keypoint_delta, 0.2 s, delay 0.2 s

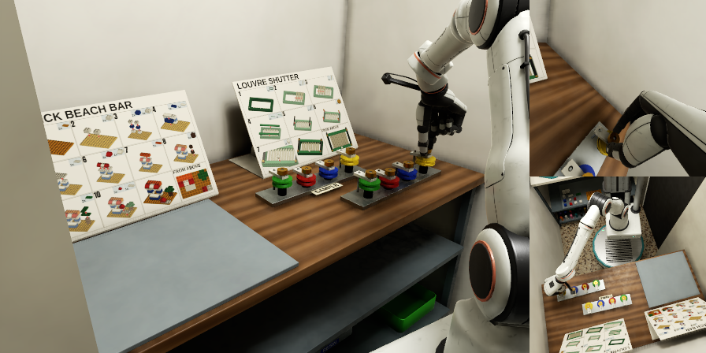R 467 413 1119, 1 100 1, 66 -2 75, 9, tips 22 44 177, 22 86 178, 9 63 98, -14 60 88, -31 57 80. Base. Camera 1330, 0 41 91, 100 1 0

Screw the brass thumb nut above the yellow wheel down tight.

R499500500497499497504499505t490498500i509503500m500500500r500500500l501500500 B500500500
